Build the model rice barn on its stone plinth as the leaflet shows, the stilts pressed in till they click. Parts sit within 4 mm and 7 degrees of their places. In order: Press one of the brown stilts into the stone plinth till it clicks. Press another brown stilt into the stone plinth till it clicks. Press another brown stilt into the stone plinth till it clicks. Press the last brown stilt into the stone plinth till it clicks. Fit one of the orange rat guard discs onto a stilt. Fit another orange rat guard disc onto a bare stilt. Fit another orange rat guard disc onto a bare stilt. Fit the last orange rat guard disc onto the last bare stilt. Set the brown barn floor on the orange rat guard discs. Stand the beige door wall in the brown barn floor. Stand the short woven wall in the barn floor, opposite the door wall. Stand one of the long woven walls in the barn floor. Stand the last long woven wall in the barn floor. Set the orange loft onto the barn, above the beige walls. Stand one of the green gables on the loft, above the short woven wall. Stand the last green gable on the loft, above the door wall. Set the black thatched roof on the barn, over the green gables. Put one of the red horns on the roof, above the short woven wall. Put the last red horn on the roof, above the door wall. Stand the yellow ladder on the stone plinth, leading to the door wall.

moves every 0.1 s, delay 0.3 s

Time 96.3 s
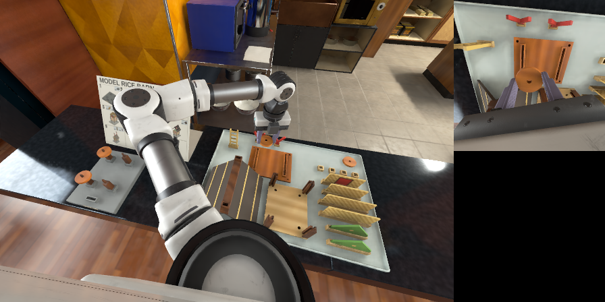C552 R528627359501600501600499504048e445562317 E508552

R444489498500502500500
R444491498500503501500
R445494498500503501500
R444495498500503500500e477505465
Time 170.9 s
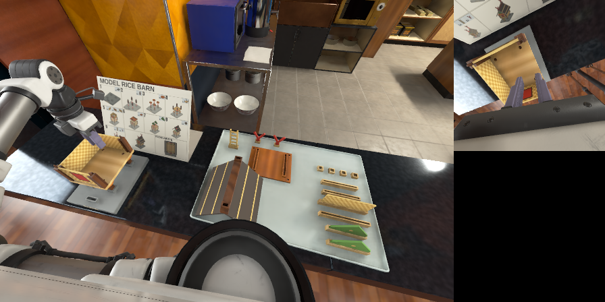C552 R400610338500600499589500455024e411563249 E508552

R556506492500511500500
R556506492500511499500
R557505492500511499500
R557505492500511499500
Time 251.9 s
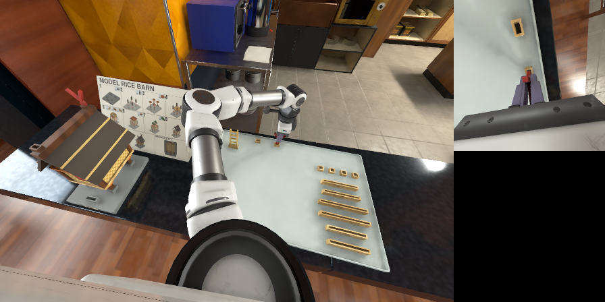C552 R554649381501600500525500597007e479570335 E508552

R457467486
R456468485
R455469484499499500500
R454470484
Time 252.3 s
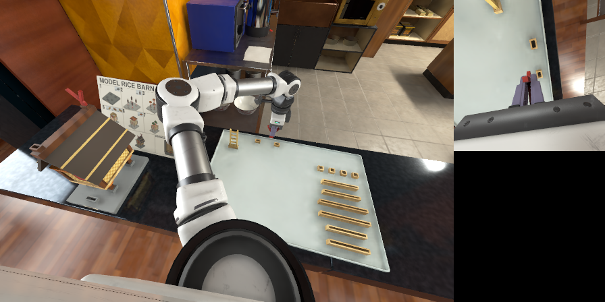C552 R540634376501600500525499597007e465560329 E508552

R453472485
R453473484499500501500e465488470
R452476484
R451478483
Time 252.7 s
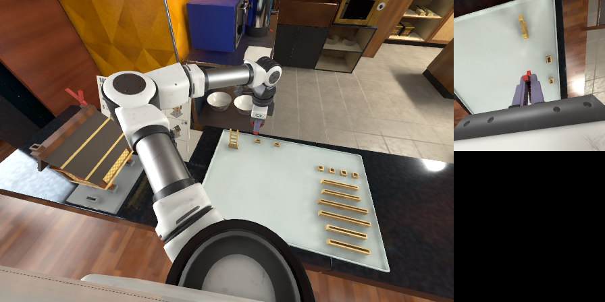C552 R521621369501600500524500597007e448552317 E508552

R451478483
R450478483
R450479484
R451479484
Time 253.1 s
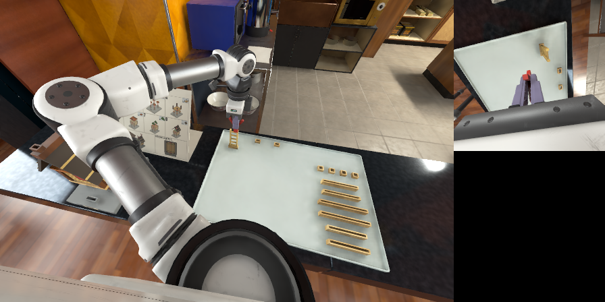C552 R500611362500600500524500597007e434547301 E508552

R451478483499499500500
R450478483e481499460
R450479483
R451479483
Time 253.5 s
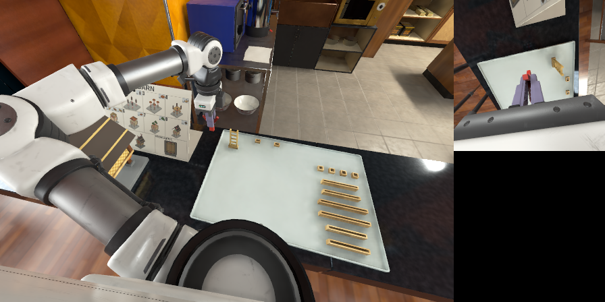C552 R479602355500600500524500597007e424544284 E508552

R451478483
R451478483
R450479483
R450479484
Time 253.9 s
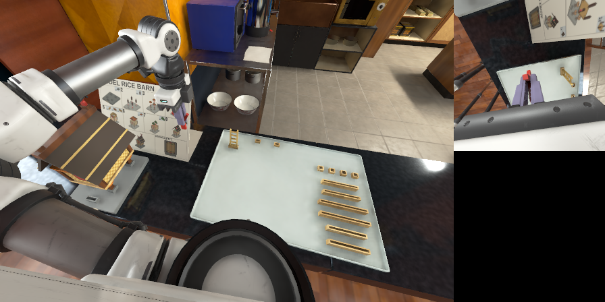C552 R458592347501600499524500597007e418543267 E508552

R450479484500499500500
R451479483
R451479482
R450480483e499501484
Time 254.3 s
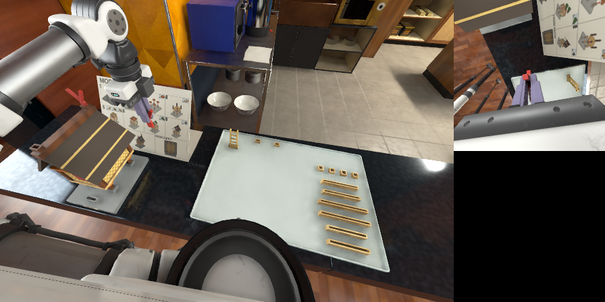C552 R436583340501600500523500597007e416543255 E508552

R449486483
R447492482
R447495482
R447497481
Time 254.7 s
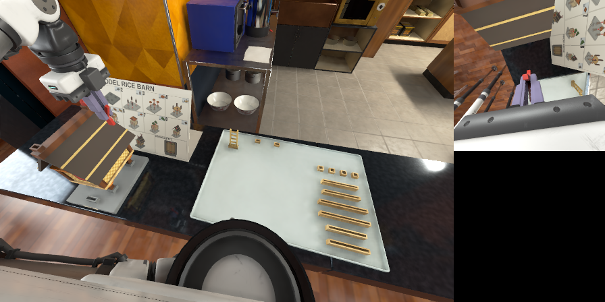C552 R415575333501600500523500597007e416543247 E508552

R447498482
R448499482
R455502484
R464507487
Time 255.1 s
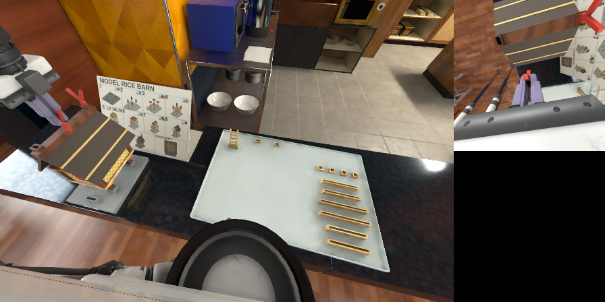C552 R392573325501600500523500597007e415544243 E508552

R477513493
R488518497
R496513499
R500504500500499500500
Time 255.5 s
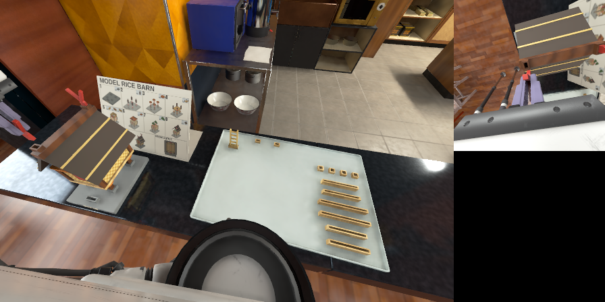C552 R377576319501600500523500597007e415547243 E508552

hold
R500500500
hold
R501503500
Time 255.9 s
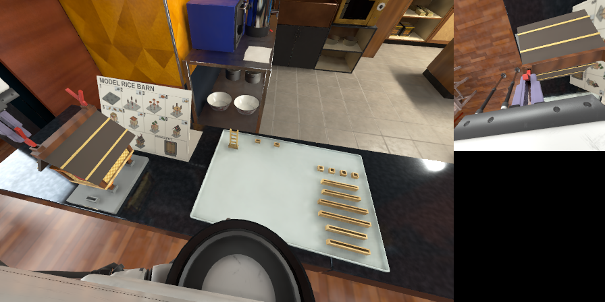C552 R376579319501600500522500598007e414548243 E508552

R503507499501501501500
R502509499
R501509500
R500510501
R500509500e500500498
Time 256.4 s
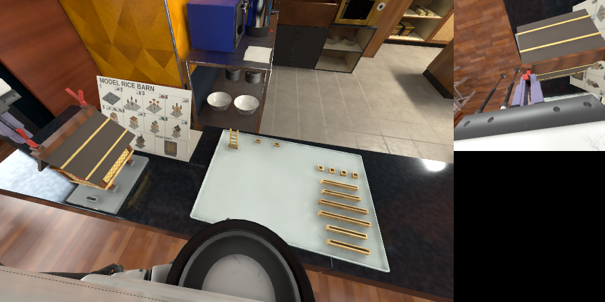C552 R376581318500600501523499597007e414549241 E508552

R500505500
R500505500
hold
hold
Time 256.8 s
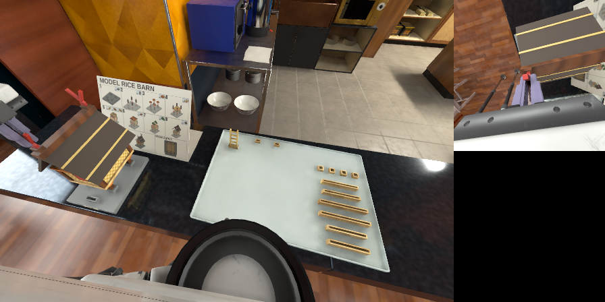C552 R376584319500600501523499597007e414549240 E508552

hold
hold
hold
hold
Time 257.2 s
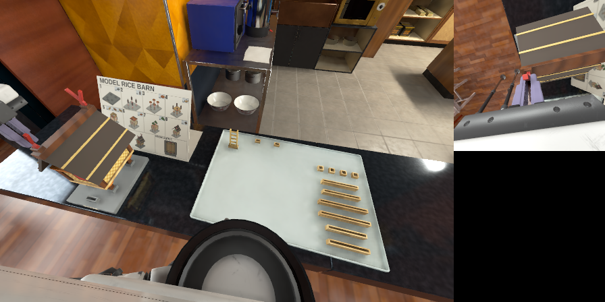C552 R376584319500600501523499597007e414549240 E508552

hold
hold
hold
hold
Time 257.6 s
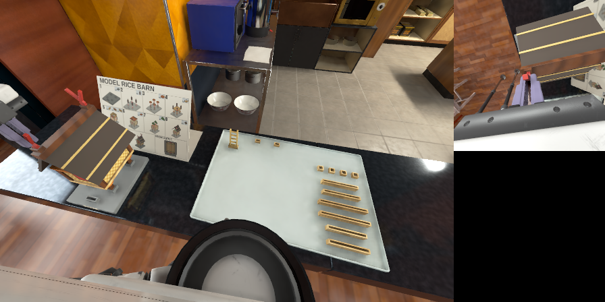C552 R376584319500600501523499597007e414549240 E508552

hold
R500505500499500500517
hold
hold
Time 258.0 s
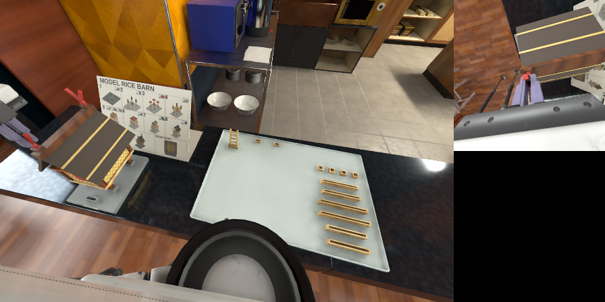C552 R376584319500600501523499597007e414549240 E508552

R500505501500500499500
hold
hold
hold
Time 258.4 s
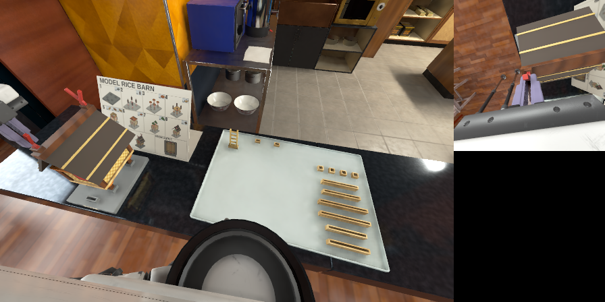C552 R376584319500600500523500597014e414550240 E508552

R500491500
R500481500
R501471500
R502467500500501500500
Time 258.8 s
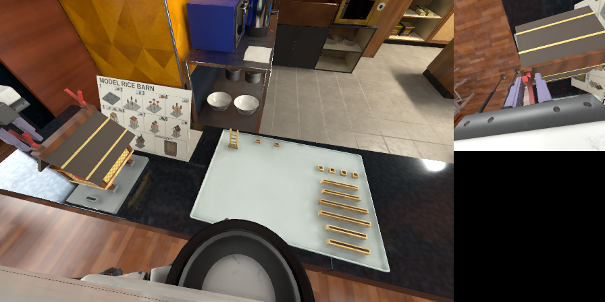C552 R376585319500600500523499597024e414549241 E508552

R508470503499506500500
R515477506499513499500
R521486508499517498500
R523493508499518498500
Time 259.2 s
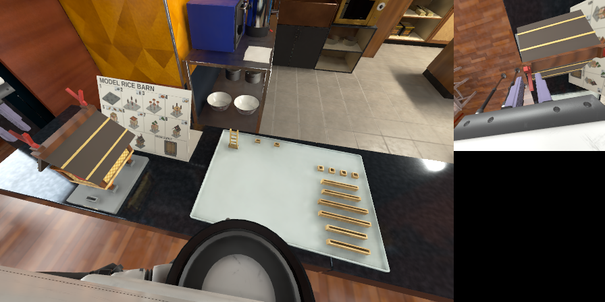C552 R377572319500600501524499597024e416543244 E508552

R524498509499519498500
R523500509498519497500
R523501509498518497500
R523501509499518498500
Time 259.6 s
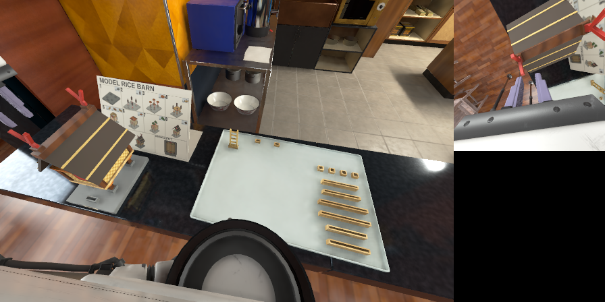C552 R386567322502600499548500588024e416541246 E508552

R524502508499519498500e501497504
R523503508498519498500e503493504
R523505508498518498500e503494505
R523506508498518499505
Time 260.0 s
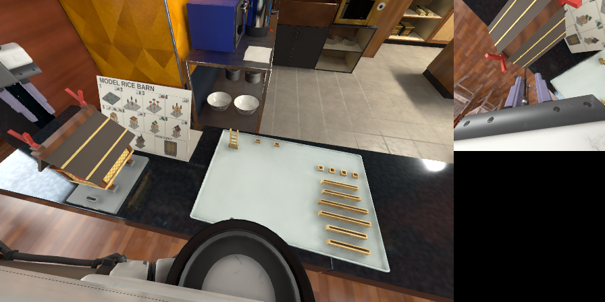C552 R396567326505600496570500571024e416541248 E508552

R523507508498519499500
R522507509498519499510
R522508508498518499500
R523508508498518499504e500501510
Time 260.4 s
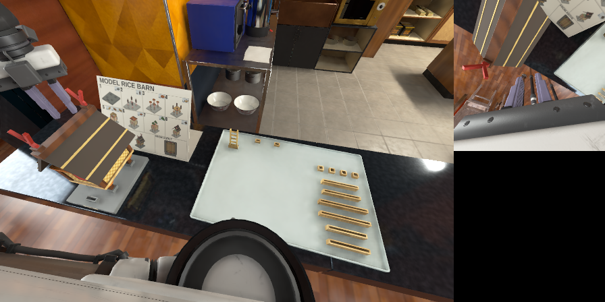C552 R406569329505599491587500549024e417540251 E508552

R523508508497519499500e502498510
R522508508497519499506e502498512
R522508509498519500500e500503513
R522508509498518500504e500504513
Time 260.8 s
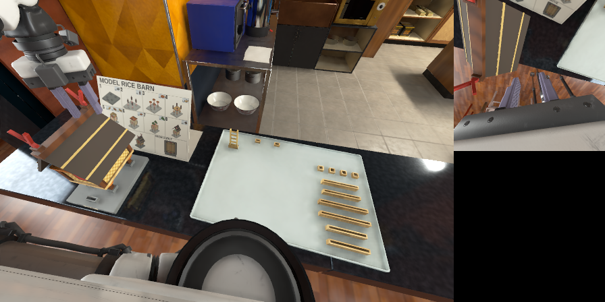C552 R416573333503599487597500523038e417541255 E508552

R523507508497518500500e502501513
R522507508497518500504e504495512
R522507509498519500500e504496513
R522508509498519500504
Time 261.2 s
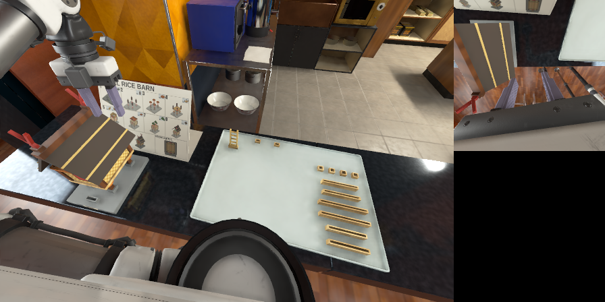C552 R425576336499598482600500495048e418542261 E508552

R522508509498519501500
R522508509498518501500
R522508509498518501500
R522508509498519501500
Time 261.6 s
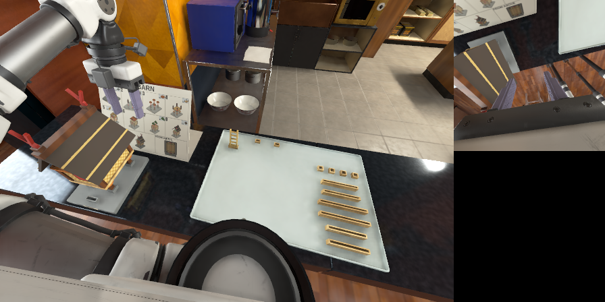C552 R434580340493598480595500468056e419541267 E508552

R521507509498519501500
R521507509498518501500e507497515
R522507509498518502500e510488512
R522507509498519502500e510489513
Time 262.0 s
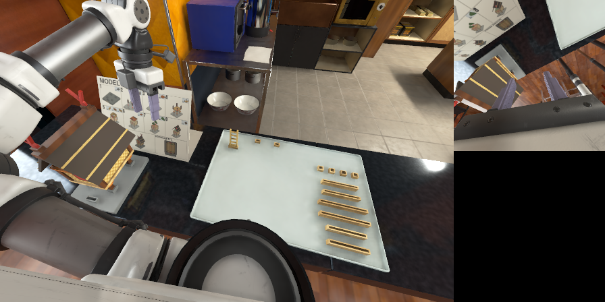C552 R444583344486597480582500443056e421542274 E508552

R522507510499519502500
R521508510499519502500
R522508510499518502500
R522508510499518502500
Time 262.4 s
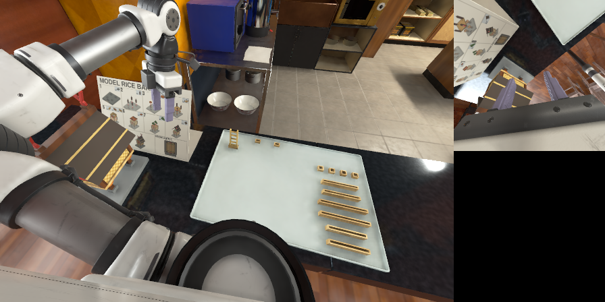C552 R453586348478596482563500422056e424539280 E508552

R522508510499519502500
R522507510499519502500
R522507510499519502500
R522508510500518502500
